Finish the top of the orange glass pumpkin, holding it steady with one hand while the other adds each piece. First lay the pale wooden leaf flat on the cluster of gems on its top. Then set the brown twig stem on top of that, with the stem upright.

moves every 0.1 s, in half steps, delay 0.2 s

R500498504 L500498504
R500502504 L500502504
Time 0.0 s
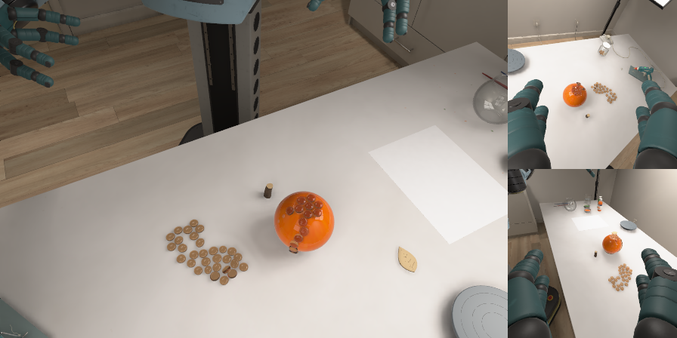C552 R422594383593537498502489401112t519434631i519566631m481566631r481434631e366611451 L540580385469555422407467513112t519566631i519434631m481434631r481566631e586595482

R498512502e500512500 L500512502e500512498
R498528502e500528498 L498526502e500528498
R498542502e502544498 L498542502e500544496
R500556502e502554500 L498556502e500552502
R500560502e500558502 L500560502e498554506
R500562504e500558502 L500560504e498556506
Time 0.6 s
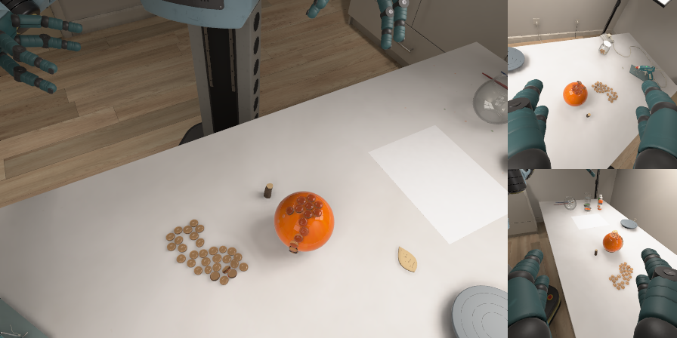C552 R421599383593537498502489401112t519434631i519566631m481566631r481434631e366617451 L540585385469555422407467513112t519566631i519434631m481434631r481566631e586601482

R498556504e500554502 L500556504e500552504
R498550504e500550500 L498550504e500550500
R500548502e500548500 L498548502e500548498
R500548502e500550500 L498548502e500548498
R500550502e500552498 L500548502e500552496
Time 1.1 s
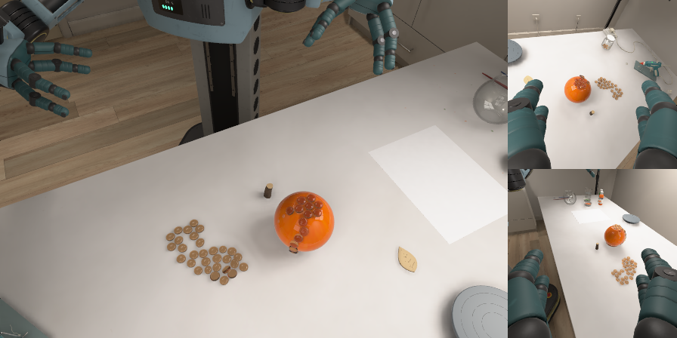C552 R421612383593537498502489401112t519434631i519566631m481566631r481434631e366629452 L540598385469555422407467513112t519566631i519434631m481434631r481566631e585613484

R498554504e500556500 L500552504e500554498
R500554504e500556500 L500552504e500556498
R500554504e500556500 L498554504e500556500
R500552502e502554498 L498552502e500554498
R498546502e502550498 L498546502e502552494
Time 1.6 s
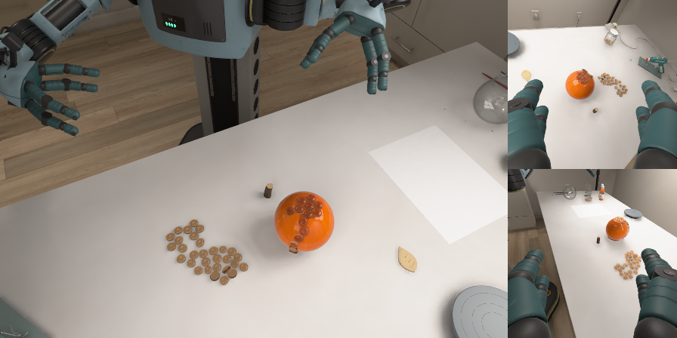C552 R422623383593537498502489401112t519434631i519566631m481566631r481434631e365641452 L540609385469555422407467513112t519566631i519434631m481434631r481566631e585625484

R498534502e502540496 L500534502e503544490
Le503526492
R500506502
hold
hold
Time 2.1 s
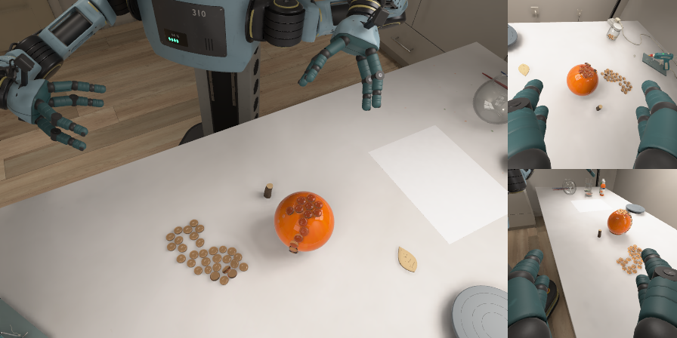C552 R422631383593537498502489401112t519434631i519566631m481566631r481434631e366648451 L540617385469555422407466513112t519566631i519434631m481434631r481566631e586633482

hold
Lt500504498i500496498m500496498r500504498
Lt500513493i500487493m500487493r500513493
Lt500522487i500478487m500478487r500522487
Lt500524484i500476484m500476484r500524484
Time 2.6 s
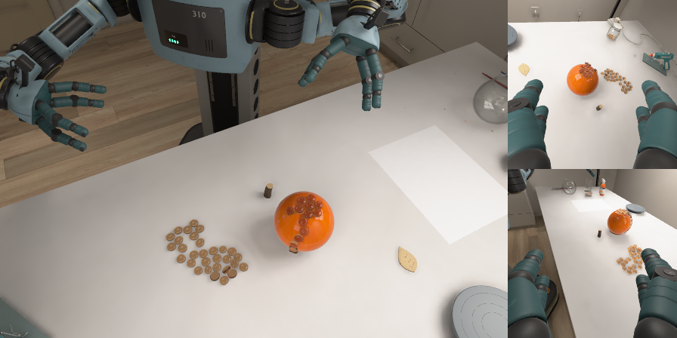C552 R422631383593537498502489401112t519434631i519566631m481566631r481434631e366648451 L540617385469555422407467513112t519568630i519432630m481432630r481568630e586632482

Li500481487m500481487r500519487
hold
Lt500503497
hold
hold
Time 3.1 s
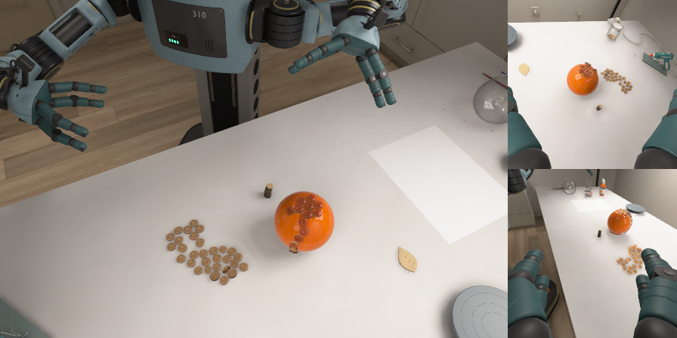C552 R422631383593537498502489401112t519434631i519566631m481566631r481434631e366648451 L540617385469555422407467513112t519594614i519406614m481406614r481594614e586632482

Rt500496498i500504498m500504498r500496498
Rt500486493i500514493m500514493r500486493
Rt500478487i500523487m500523487r500477487
Rt500476484i500525484m500525484r500475484
Rt500483487i500518486m500518486r500482486
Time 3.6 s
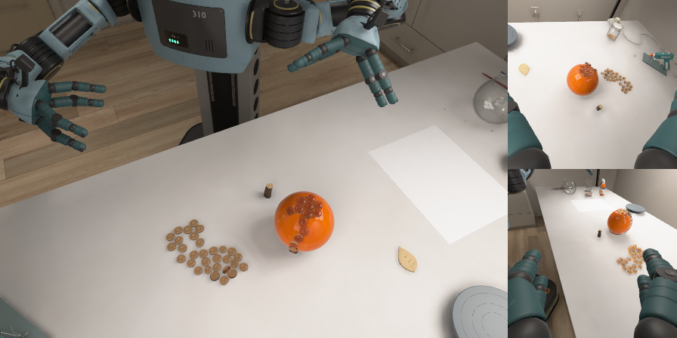C552 R422631383593537498502489401112t519426628i519572628m481572628r481428628e366648451 L540617385469555422407467513112t519594614i519405613m481405613r481595613e586632482

hold
hold
hold
R514510505500504498500t500505504i500495503m500495503r500505503 L506498492506504494500t500495504i500506504m500506504r500494504
R534522506502510496500t500506505i500496503m500496503r500504503 L513496481513508489500t500494504
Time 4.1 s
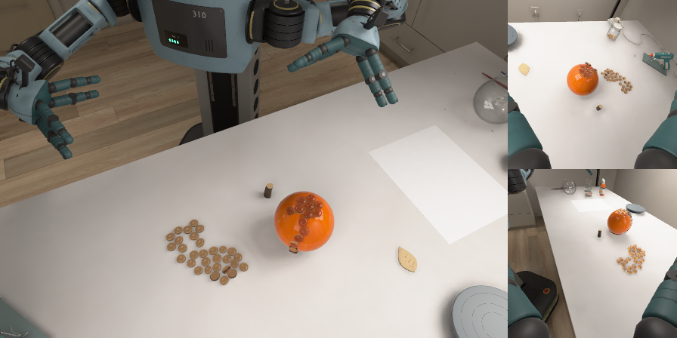C552 R422631383593537498502489401112t519405613i519594613m481594613r481406613e366648451 L540617385469555422407467513112t519594614i519405613m481405613r481595613e586632482

R561544510506518492500t500510509i500484512m500484512r500516512 L520496467521514483500t500494504
R582560509511526489500t500505503i500496502m500496502r500504502 L521500457523516479500i500504502m500504502r500496502
R591574512511532485500i500497502m500497502r500503502 L511512449526518476500t500494504i500508506m500508506r500492506
R591576514509534483500t500499498i500500499m500500499r500500499 L500528444526518474500t500501500i500501501m500501501r500499501
R573564513507530482500t500502500i500498500m500498500r500502500 L480548441526518472500t500501500
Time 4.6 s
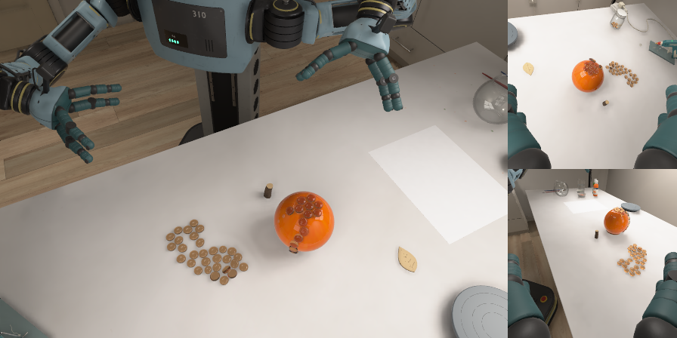C552 R433639384593534489490493401112t519414620i519584621m481584621r481416621e365660456 L544617380469567433405474517112t519586619i519413618m481413618r481587618e588627469

R553546511505522486500t500511506i500483509m500483509r500517509 L464564440524518469500
R528526508503512490500t500503501i500498500m500498500r500502500 L450578439522516471500
Ri500501499m500501499r500499499 L442586440520514473500
R502502502500502498500t500496498 L439586446516512475500
L443580454511512479500
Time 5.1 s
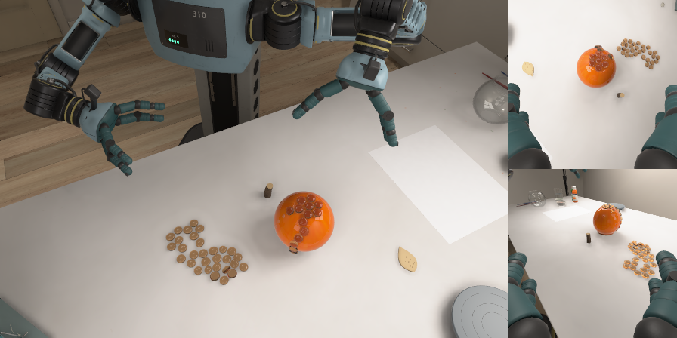C552 R445650386593526473473500404112t519420622i519578624m481578624r481422624e366669463 L538630366477584451404489527112t519587619i519414619m481414619r481586619e585626445

L452562465507510482500
R500498504 L465544478505506488500
L481524489
L490510497
hold
